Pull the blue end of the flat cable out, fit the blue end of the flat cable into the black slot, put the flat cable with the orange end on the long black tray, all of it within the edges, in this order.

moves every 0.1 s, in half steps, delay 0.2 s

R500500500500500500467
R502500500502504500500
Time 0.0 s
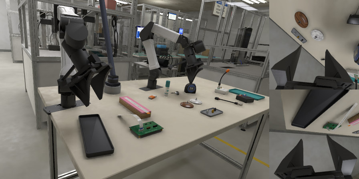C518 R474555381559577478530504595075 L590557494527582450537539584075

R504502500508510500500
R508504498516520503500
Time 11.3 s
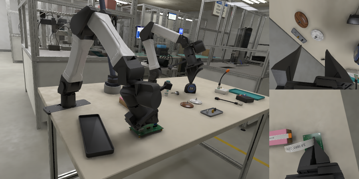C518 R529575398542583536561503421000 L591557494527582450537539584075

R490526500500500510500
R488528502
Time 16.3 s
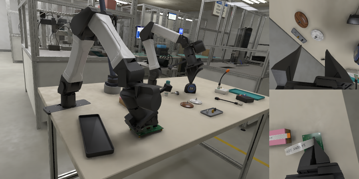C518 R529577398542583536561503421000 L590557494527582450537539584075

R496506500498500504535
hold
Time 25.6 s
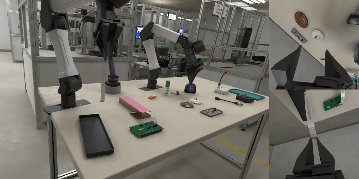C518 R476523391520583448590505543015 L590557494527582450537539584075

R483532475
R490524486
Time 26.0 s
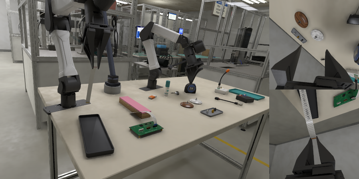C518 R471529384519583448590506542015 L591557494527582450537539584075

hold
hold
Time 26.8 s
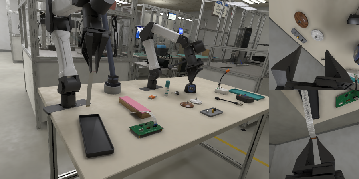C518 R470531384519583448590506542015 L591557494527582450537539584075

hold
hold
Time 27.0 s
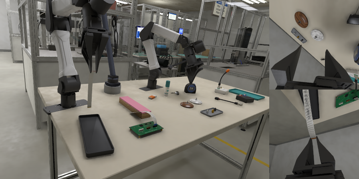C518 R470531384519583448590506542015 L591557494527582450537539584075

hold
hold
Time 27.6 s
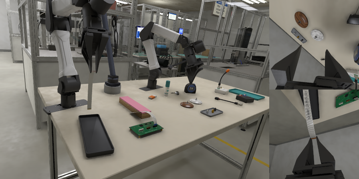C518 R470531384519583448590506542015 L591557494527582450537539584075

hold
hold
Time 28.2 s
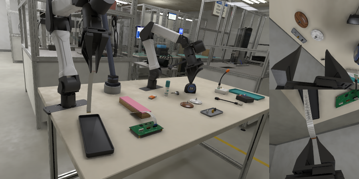C518 R470531384519583448590506542015 L591557494527582450537539584075

hold
hold
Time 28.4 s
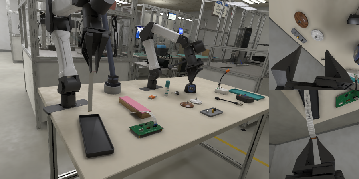C518 R470531384519583448590506542015 L591557494527582450537539584075

hold
hold
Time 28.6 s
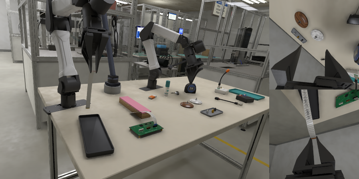C518 R470531384519583448590506542015 L591557494527582450537539584075

hold
hold
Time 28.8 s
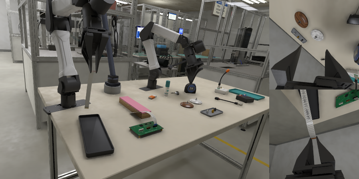C518 R470531384519583448590506542015 L591557494527582450537539584075

hold
hold
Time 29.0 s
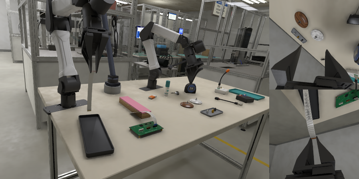C518 R470531384519583448590506542015 L591557494527582450537539584075

hold
hold
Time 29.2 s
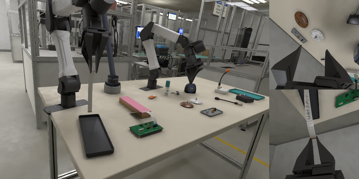C518 R470531384519583448590506542015 L591557494527582450537539584075

hold
hold
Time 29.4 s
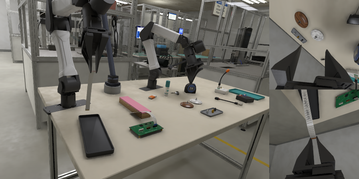C518 R470531384519583448590506542015 L591557494527582450537539584075

R502508500500500498500
R502518502
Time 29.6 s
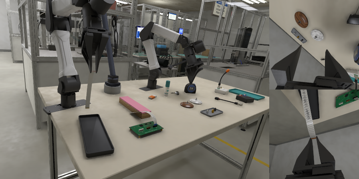C518 R470531384519583448590506542015 L591557494527582450537539584075

R502536502
R506548500502502500500
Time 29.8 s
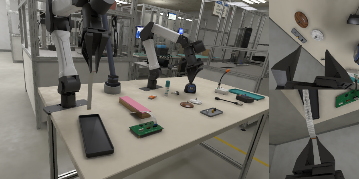C518 R471532384519583448590506542015 L591557494527582450537539584075

R513552484
R519548465500502498500
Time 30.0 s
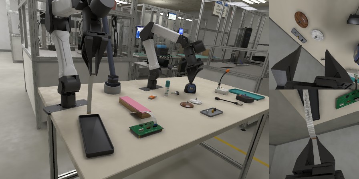C518 R471536384519583448590506542015 L591557494527582450537539584075

R524546449
R522548441
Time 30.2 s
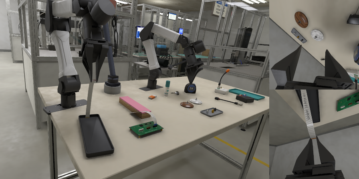C518 R472541382519583448591506542015 L590557494527582450537539584075

R520552441
R520556445
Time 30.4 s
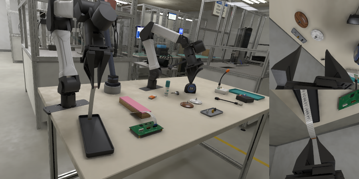C518 R474545376519583448591505541015 L591557494527582450537539584075

R520562453
R517566455
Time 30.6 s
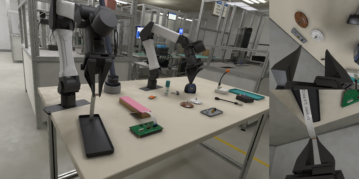C518 R476550370519583448591505541015 L590557494527582450537539584075

R513568462
R511564468
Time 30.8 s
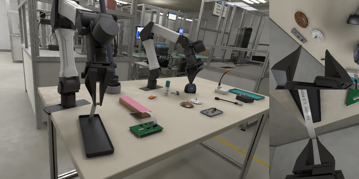C518 R478556366519583448591505541015 L590557494527582450537539584075

R509550480
R506534488
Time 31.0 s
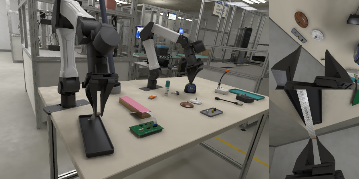C518 R479562362519583448591505541015 L591557494527582450537539584075

R502520492
hold
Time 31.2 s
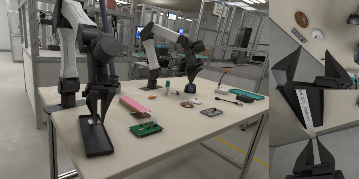C518 R480566360519583448591505541015 L590557494527582450537539584075

hold
R500504502
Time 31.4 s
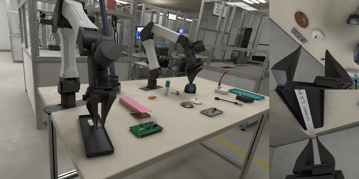C518 R480567359519583447591505541015 L591557494527582450537539584075

R500506502
R500514498
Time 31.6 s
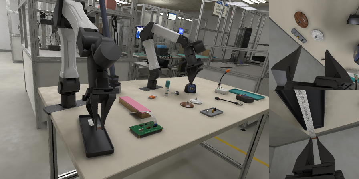C518 R481567360519583447591505541015 L591557494527582450537539584075

R502524496
R504538494502500500500
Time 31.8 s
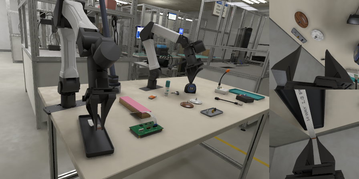C518 R480568359519583447591505541015 L591557494527582450537539584075

R504546492
R504548490
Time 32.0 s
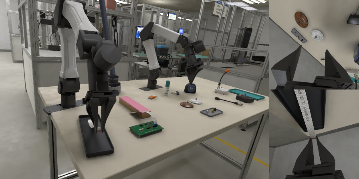C518 R481571359519583448591505541015 L591557494527582450537539584075

R504542492502500500500
R504534494
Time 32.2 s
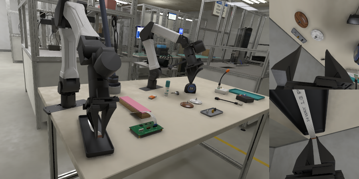C518 R481575358519583448591505541015 L591557494527582450537539584075

R502526496
R500520496
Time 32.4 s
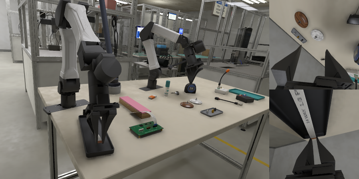C518 R482579357519584448591505541015 L591557494527582450537539584075

R500514498
hold
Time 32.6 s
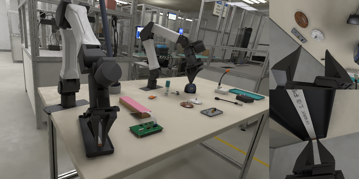C518 R482580357519584448591505541015 L591557494527582450537539584075

hold
R498506502
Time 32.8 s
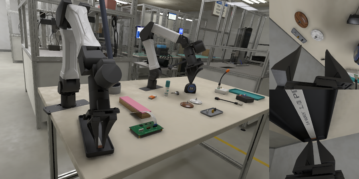C518 R482581356518583448591505541015 L591557494527582450537539584075

hold
R500506502502498500517
hold
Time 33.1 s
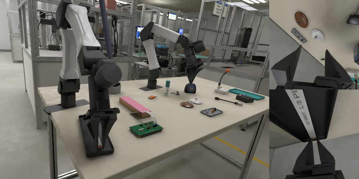C518 R482581357518583448591505541015 L590557494527582450537539584075

R498504500
hold
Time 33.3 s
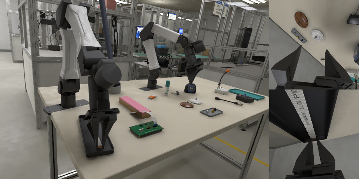C518 R482581357519584449591505541028 L591557494527582450537539584075

R500502500
R500488500
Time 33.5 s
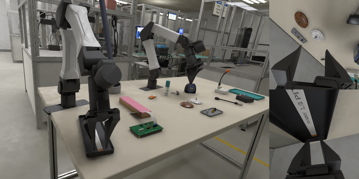C518 R482581357519584449591505541032 L590557494527582450537539584075

R498472500
R500452502
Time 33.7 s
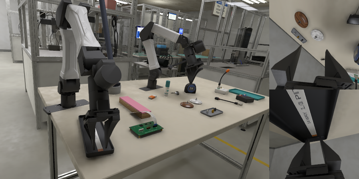C518 R482581357519584449591505541032 L591557494527582450537539584075

R500434504498500498528
R498420506
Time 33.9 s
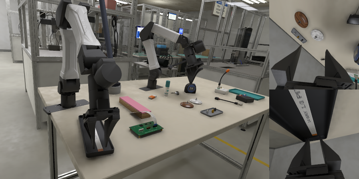C518 R482578357518584449591505541032 L591557494527582450537539584075

R494414512
R491412516
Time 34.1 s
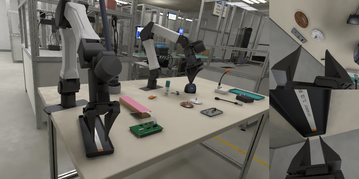C518 R482572358518584449591505541053 L590557494527582450537539584075

R493414520
R495432516
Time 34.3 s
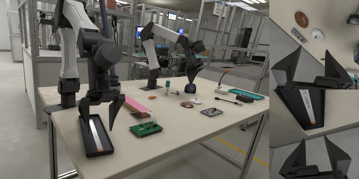C518 R481564359519584448591505541060 L591557494527582450537539584075

R498452510
R498474506
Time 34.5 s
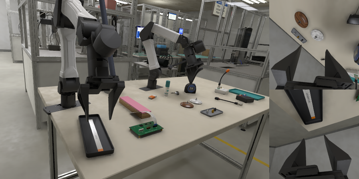C518 R480556361519584449591505541060 L591557494527582450537539584075

hold
hold
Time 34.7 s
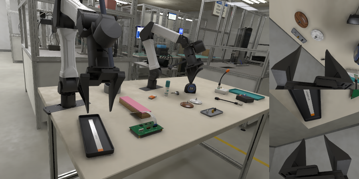C518 R480552361519584449591505541060 L591557494527582450537539584075

hold
hold
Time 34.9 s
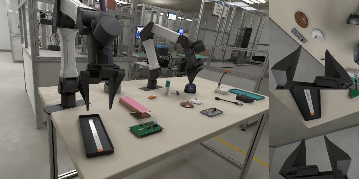C518 R480552362519584449591505541060 L591557494527582450537539584075

hold
hold
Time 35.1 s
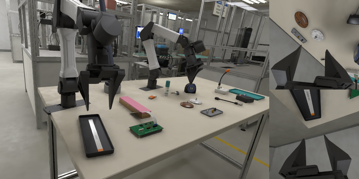C518 R480552362519584449591505541060 L591557494527582450537539584075

hold
hold
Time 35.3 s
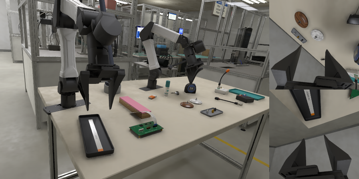C518 R480552362519584449591505541060 L591557494527582450537539584075

hold
hold
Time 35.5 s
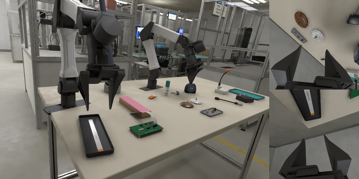C518 R480552362519584449591505541060 L591557494527582450537539584075

done
